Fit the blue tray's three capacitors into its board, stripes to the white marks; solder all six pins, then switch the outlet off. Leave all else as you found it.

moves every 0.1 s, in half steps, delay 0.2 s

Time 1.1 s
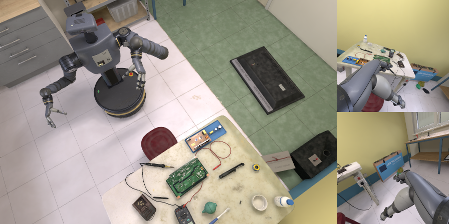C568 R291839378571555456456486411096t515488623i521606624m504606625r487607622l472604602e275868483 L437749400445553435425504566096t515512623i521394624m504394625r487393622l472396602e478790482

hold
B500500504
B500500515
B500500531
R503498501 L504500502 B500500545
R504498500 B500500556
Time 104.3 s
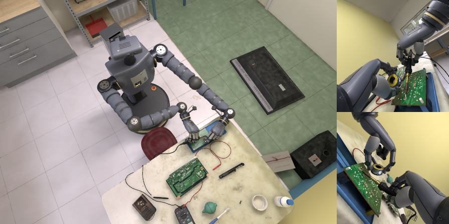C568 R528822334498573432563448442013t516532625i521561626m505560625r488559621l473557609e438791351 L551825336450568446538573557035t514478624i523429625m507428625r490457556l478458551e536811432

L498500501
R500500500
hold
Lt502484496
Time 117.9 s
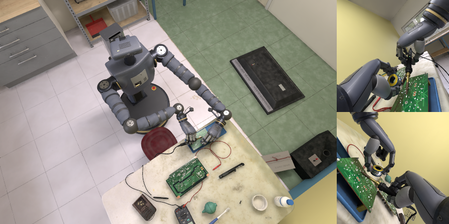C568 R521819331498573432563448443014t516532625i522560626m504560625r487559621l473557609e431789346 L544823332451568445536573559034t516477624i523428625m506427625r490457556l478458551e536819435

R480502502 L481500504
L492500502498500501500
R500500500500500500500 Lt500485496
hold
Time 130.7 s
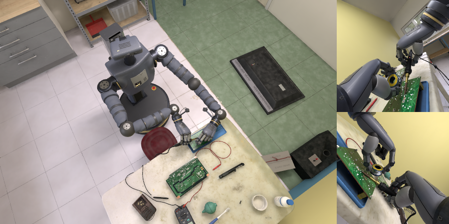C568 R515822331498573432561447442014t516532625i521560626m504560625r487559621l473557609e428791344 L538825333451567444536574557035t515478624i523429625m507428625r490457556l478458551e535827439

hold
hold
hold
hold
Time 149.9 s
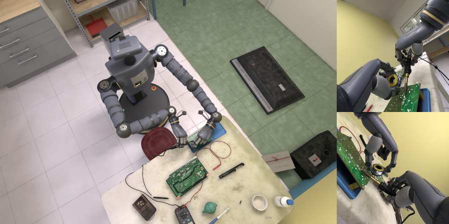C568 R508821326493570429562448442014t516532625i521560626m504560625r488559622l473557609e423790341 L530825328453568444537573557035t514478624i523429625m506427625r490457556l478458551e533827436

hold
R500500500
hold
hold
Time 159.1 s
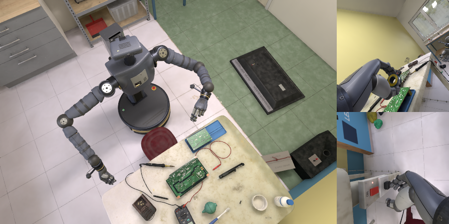C568 R389874272580541456445579474033t515523624i521571625m504571625r487571622l473573609e326798360 L529808367470567432527574561035t515477624i523428625m506427625r490457556l478458551e547835480

hold
hold
Rt504502501i500504501m500501500
R500500500t528515498i501520500m499514503r500505501l500501500
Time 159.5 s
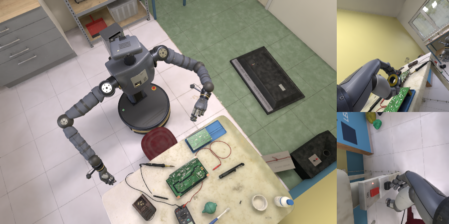C568 R389874272580541455445579474033t515523624i521571625m504571625r487571622l473573609e326798360 L529808367470567432527574561035t515477624i523428625m506427625r490457556l478458551e547835480

Rt548535485i503545492m499541502r499525501l497510499
Rt546553468i505559478m500559492r497544496l492526494
Rt520560457i504546476m501559479r496556483l490537486
Rt493550462i503525481r497542480l492533482
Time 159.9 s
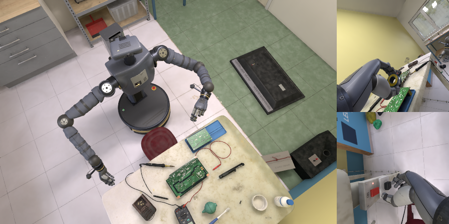C568 R389874272580541455445579474042t555545618i523605623m503599629r487588624l471580609e326798360 L529808367470567432527574561035t515477624i523428625m506427625r490457556l478458551e547835480

Rt485529478i501510491
Rt491510493i499500500m500502498
Rt497494506i494478518m499478513r500493505l500500499
Rt495479513i491445529m499432514r502453517l502478512
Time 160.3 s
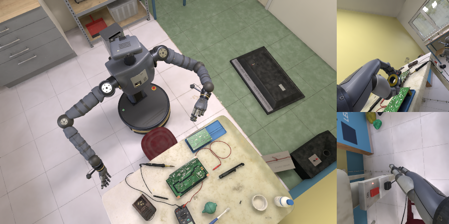C568 R389874272580541456445579474027t559603574i526642599m505647608r483638604l462617591e326798360 L529808367470567432527574561035t515477624i523428625m506427625r490457556l478458551e547835480

Rt485465512i492421521m501406481r505413496l509442509
Rt472456502i497431506m503426454r507417459l515427479
Rt472462495i501460497m502467455r505453451l512448459
Rt480477496i501486497r502488470l509480465
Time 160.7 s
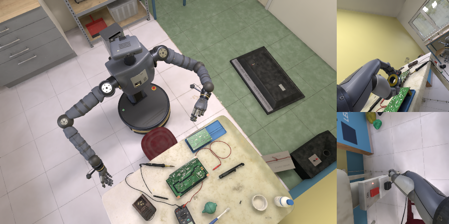C568 R389874272580541456445579474000t547577588i516575629m504560609r486566613l467575604e326798360 L529808367470567432527574561035t515477624i523428625m506427625r490457556l478458551e547835480

Rt490489496i500495499m500499493
Rt497497498r500500494l501500494
R506502490t498498499i500498499
R518508471t498498498i500498500
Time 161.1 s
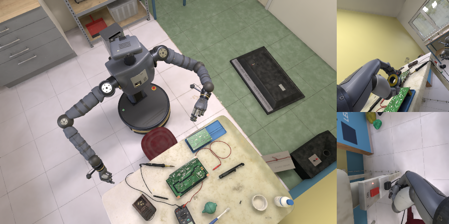C568 R389874272580541456445579474000t523546582i517550625m506544575r490539571l477538563e326798360 L529808367470567432527574561035t515477624i523428625m506427625r490457556l478458551e547835480

R526512457i500499500
R530512455i500499500
R524506461
R519502468
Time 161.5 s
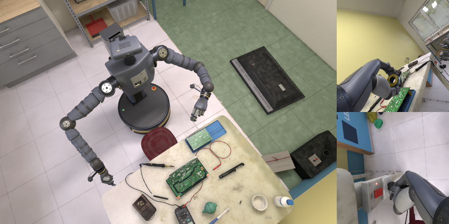C568 R393876266580541456445579474000t521544580i517548624m506544575r490540566l478539560e332802354 L529808367470567432527574561035t515477624i523428625m506427625r490457556l478458551e547835480

R513498474i500501500
R512498481
R506496490i500502501
R499494505496500498500t500501500i499505502
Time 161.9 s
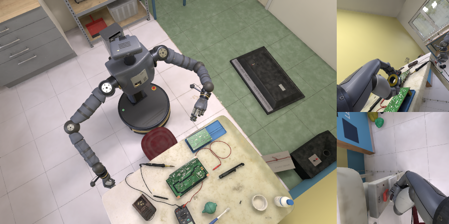C568 R395877261579542456444579475000t521544580i518545623m506544575r490540566l478539560e335805351 L529808367470567432528574561035t515477624i523428625m506427625r490457556l478458551e547835480

R484492528i499503501
R467492556i500502501
R458488568i500501500
R463488560i500499500 Lm500507499
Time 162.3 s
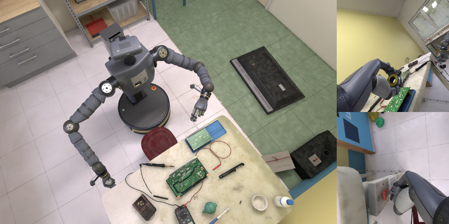C568 R394876265580541456445579473000t521544580i517548625m506544575r490540566l478539560e330801355 L530808367470567432527574561035t515477624i523428625m506427625r490457556l478458551e547835480

R476492539
R489496518
hold
hold
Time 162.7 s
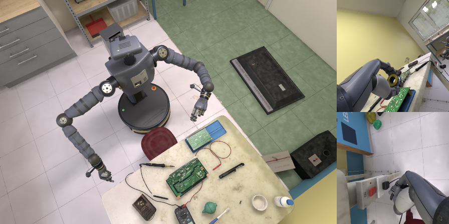C568 R387874276580541455445579473000t521544580i517548624m506544574r490540566l478539560e324797362 L529808367470567432527574561035t515477624i523428625m507427626r490457556l478458551e547835480

Ri500501500
R498494513
R491484533
R484470556
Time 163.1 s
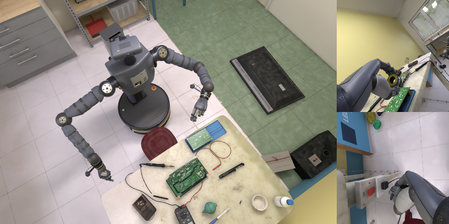C568 R387874276580541456445579473000t521544580i517547624m506544575r490540566l478539560e323796363 L529808367470567432527574561035t515477624i523428625m507427626r490457556l478458551e547835480

R482460573e461468557
R490452575497494502500e463470563
R508448567493488504500e468474557
R529444555490482506500
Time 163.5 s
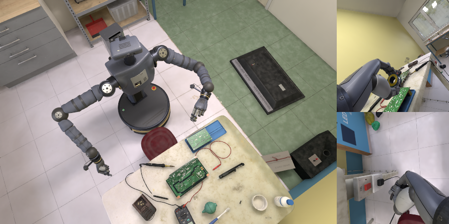C568 R383867289580541456445579473000t521544580i517548624m506544575r490540566l478539560e315789374 L529808367470567432527574561035t515477624i523428625m507427626r490457556l478458551e547835480

R551440540486478508500
R562438531484474509500
R566434527483470510500
R568434526483470510500
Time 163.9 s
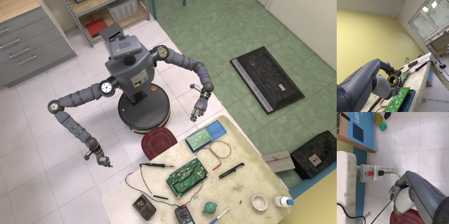C568 R391854300583542463445573458000t521544580i517548624m506544575r490540566l478539560e313787380 L529808367470567432527574561035t515477624i523428625m507427626r490457556l478458551e547835480

R571434526482470508500
R571434526482470508500
R569434527481472511500
R569434527481472511500
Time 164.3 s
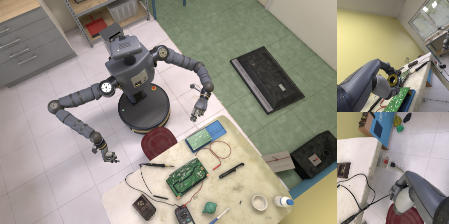C568 R406840306587544477452562437000t521544580i517548624m506544575r490540566l478539560e313787378 L529808367470567432527574561035t515477624i523428625m507427626r490457556l478458551e547835480

R569432527482470508500
R569434527483470510500
R569434527483472510500
R571432526482472508500
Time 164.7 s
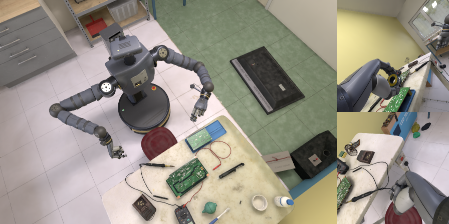C568 R421825313587549489463548420000t521544580i517548624m506544575r490540566l478539560e317790371 L529808367470567432527574561035t515477624i523428625m507427626r490457556l478458551e547835480

R571434526480470509500
R562440524483474510500
R553450520486478508500 Lt501484496m500508497
R536466514491486505500
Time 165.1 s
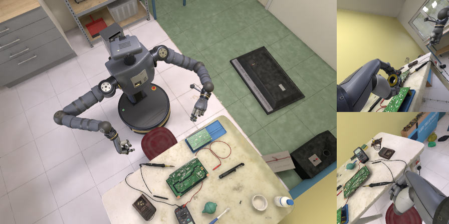C568 R436811319584555501479533408000t521544580i517548624m506544575r490540566l478539560e326794359 L529808367470567432527574561035t515477624i523428625m507427626r490457556l478458551e547835480

R515484505
hold
hold
hold
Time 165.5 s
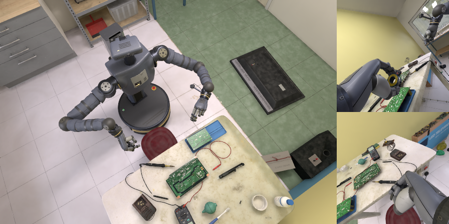C568 R442805322581558504485528405000t521544580i517548624m506544575r490540566l478539560e331795355 L529808367470567432527574561035t515477624i523428625m507427625r490457556l478458551e547835480

Rt500500502i500503501
Rt499498517i499517504m500501511r500499505l500500501
Rt497481538i500537504m499513533r500501524l501498514
Rt495458540i502543501m498543547r498527550l499510538
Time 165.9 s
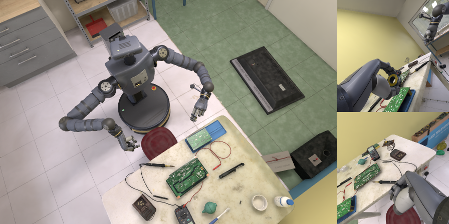C568 R442805322582558504485528405000t521544582i517550625m506544575r490540566l478539560e331795355 L529808367470567432527574561035t515477624i523428625m507427625r490457556l478458551e547835480

Rt496448524i505539496m498557537r497555549l494543546
Ri504523495m499547516r497563527l493562528
Rt499481498m500523501r500536506l496553503
Rm500509499r501517498l500523495
